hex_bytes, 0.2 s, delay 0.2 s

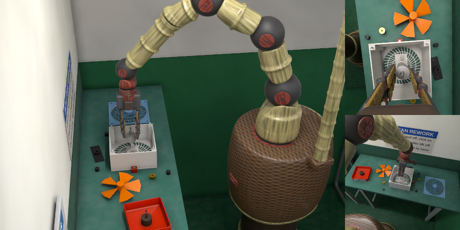R -165 1224 1576, 1 100 -9, -100 0 -9, 37. Base. Camera 1344, 0 59 81, 100 0 0

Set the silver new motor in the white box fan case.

7E880290B800800800C7C800800800
